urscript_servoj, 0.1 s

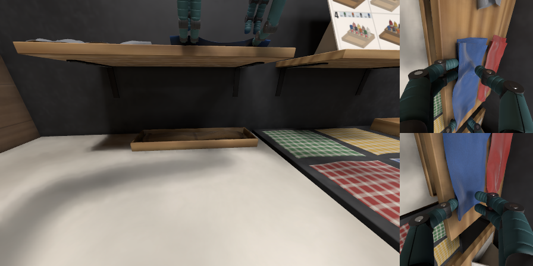R joints 133 69 -108 111 75 -57 76, 577 -176 353, 73 2 -68, 68 1 73, 27, tips 0 -23 146, 12 22 147, -12 21 147. L joints 114 37 -72 93 62 -89 -97, 576 -14 354, 73 2 -68, 68 2 73, 27, tips 0 23 146, 12 -21 146, -12 -22 146. Torso joints 478. Base. Head -5 22. Camera 200 -8 249, 92 -8 -38, -9 -100 0
servoj([2.3259, 1.2074, -1.8780, 1.9376, 1.3081, -1.0035, 1.3278]) # right
rq_move(200) # right
set_thumb([0.000, -0.023, 0.146]) # right
set_index([0.012, 0.022, 0.147]) # right
set_middle([-0.012, 0.021, 0.147]) # right
servoj([1.9879, 0.6379, -1.2618, 1.6249, 1.0818, -1.5447, -1.6980]) # left
rq_move(200) # left
set_thumb([0.000, 0.023, 0.146]) # left
set_index([0.012, -0.021, 0.146]) # left
set_middle([-0.012, -0.022, 0.146]) # left
set_torso([0.478])
set_base([0.000, 0.000, 0.0000])
set_head([-0.0877, 0.3856])

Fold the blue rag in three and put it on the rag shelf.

servoj([2.3279, 1.2108, -1.8774, 1.9456, 1.3066, -1.0064, 1.3323]) # right
rq_move(199) # right
set_thumb([0.000, -0.024, 0.145]) # right
servoj([1.9884, 0.6399, -1.2610, 1.6334, 1.0824, -1.5487, -1.6924]) # left
rq_move(199) # left
set_index([0.012, -0.022, 0.146]) # left
set_base([0.000, 0.000, -0.0001])
